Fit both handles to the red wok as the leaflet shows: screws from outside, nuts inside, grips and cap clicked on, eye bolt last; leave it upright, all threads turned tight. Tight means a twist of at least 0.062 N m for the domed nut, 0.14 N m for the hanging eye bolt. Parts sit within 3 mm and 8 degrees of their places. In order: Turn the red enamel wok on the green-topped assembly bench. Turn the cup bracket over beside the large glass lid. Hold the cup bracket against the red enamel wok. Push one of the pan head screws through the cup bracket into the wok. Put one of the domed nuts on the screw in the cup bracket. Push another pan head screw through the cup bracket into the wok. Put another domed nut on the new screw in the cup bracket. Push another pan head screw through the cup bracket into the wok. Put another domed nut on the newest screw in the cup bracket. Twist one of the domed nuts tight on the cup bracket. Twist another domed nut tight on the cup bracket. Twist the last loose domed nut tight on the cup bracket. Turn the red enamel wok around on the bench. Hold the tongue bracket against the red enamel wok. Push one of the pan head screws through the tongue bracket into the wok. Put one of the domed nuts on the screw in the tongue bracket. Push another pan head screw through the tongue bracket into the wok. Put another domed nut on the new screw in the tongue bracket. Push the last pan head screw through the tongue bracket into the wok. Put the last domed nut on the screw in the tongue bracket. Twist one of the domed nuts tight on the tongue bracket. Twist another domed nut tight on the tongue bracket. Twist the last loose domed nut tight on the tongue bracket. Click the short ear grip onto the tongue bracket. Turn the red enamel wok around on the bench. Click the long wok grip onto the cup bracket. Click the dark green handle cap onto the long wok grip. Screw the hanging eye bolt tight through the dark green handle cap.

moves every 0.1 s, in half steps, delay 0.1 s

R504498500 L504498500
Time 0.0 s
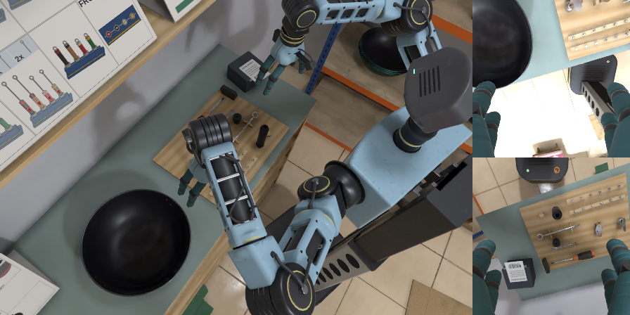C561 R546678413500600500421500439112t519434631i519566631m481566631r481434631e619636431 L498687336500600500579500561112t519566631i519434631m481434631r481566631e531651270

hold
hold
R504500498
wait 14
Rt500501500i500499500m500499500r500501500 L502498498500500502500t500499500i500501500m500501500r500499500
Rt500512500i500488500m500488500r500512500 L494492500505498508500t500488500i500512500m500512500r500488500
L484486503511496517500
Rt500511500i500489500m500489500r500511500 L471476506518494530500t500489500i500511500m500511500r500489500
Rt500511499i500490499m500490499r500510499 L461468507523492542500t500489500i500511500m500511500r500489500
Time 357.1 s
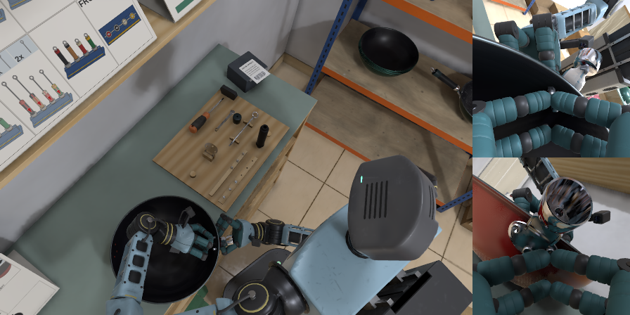C561 R502754322407467486508441580000t519492608i519507608m481506610r481493613e623744311 L503754314585552494535436432000t519507609i519492610m481493609r481507609e461695247

Lt500506500r500506500
Li500496499
Li500499499
Li500501499m500499500
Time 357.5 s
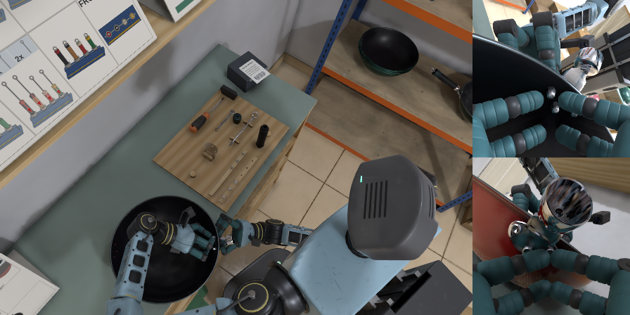C561 R502754322407468486508441580000t519492608i519507608m481506610r481493613e623744311 L503754314585552494535435432013t519514609i519485609m481487609r481513609e461695247

Li500501500
L502496498478494500500
L500490494438482501500
L503482492400468500500
L505480492378456496500
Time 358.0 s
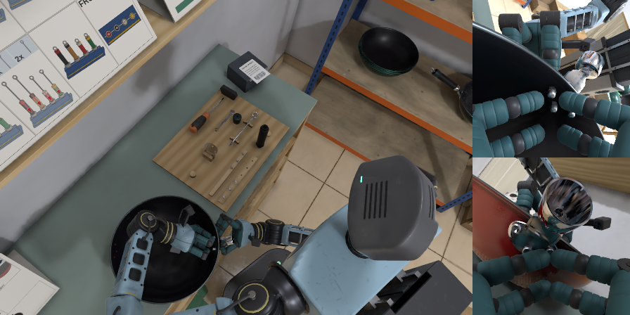C561 R502754322407468486508441580000t519492608i519507608m481506610r481493613e623744311 L503753314586551489538424447012t519514609i519486609m481486609r481514609e461695249

L508478495368450493500e495504534
L510478499366448491500
L512478503366444489500
L511480507368440489500
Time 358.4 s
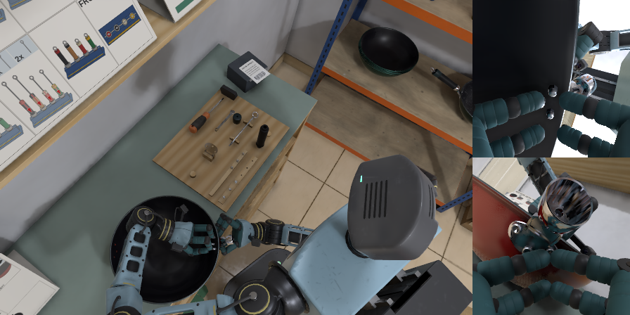C561 R502754322406468486508441580000t519492608i519507608m481506610r481493613e623744311 L504749313592536482539410521012t519514609i519486609m481486609r481514609e460696254

L511482511370434491500
L509484515370430495500
L507488519368432495500
L502490520366436489500
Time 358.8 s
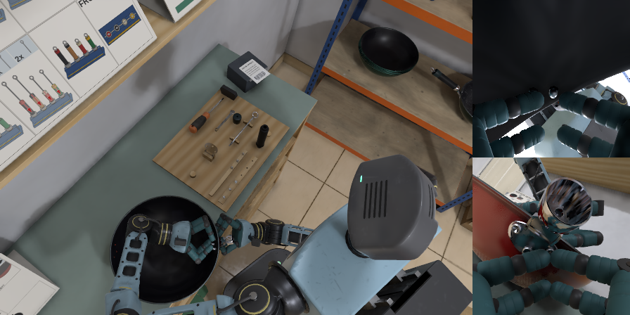C561 R502754322407468486508441580000t519492608i519507608m481506610r481493613e622744311 L505747315597523493519442579012t519514609i519486609m481486609r481514609e460696253

L500496522365440481500e499484484
L498500522366440475500
L496504522366438475500
L494508520365434477500
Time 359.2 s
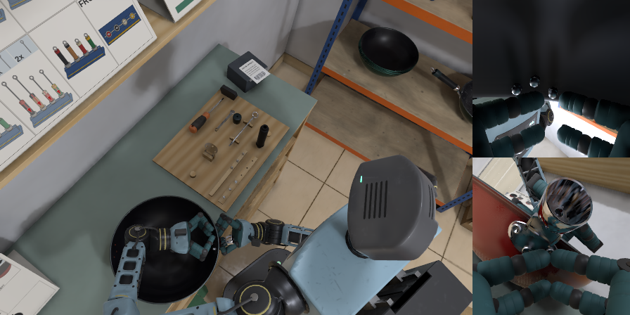C561 R502754322407468486508441580000t519492608i519507608m481506610r481493613e623744311 L505746319598517513485512598012t519514609i519486609m481486609r481514609e460693249

L495512516365434481500
L493514511365434485500
L493516507363434487500
L494518505362436489500
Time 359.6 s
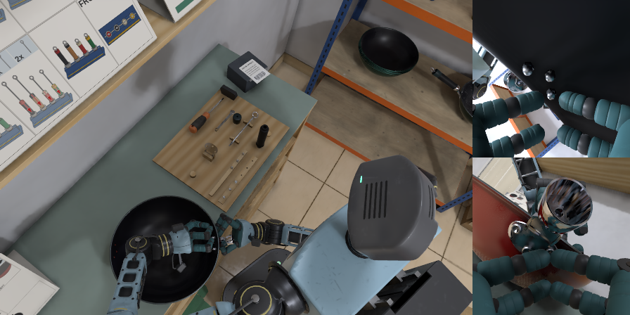C561 R502754322407468486508441580000t519492608i519507608m481506610r481493613e623744311 L504748322591524533461576553012t519514609i519486609m481486609r481514609e461690242

L494518502360440489500
L494520498361442487500
L495518494359444485500
L495518490359444481500
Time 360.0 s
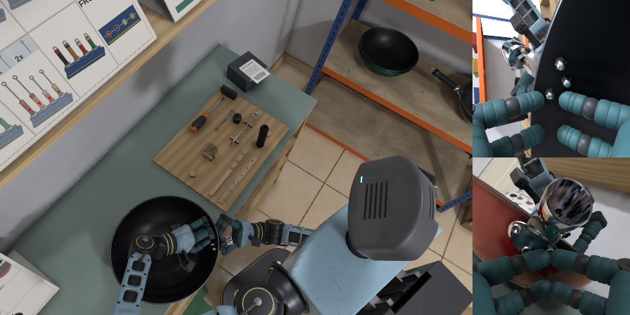C561 R502754322407467486508441580000t519492608i519507608m481506610r481493613e622744311 L502752322581548534465586462012t519514609i519486609m481486609r481514609e462686238

L499514484361446479500e485490539
L501512482363444477500
L506510478364444475500
L508506479364444475500
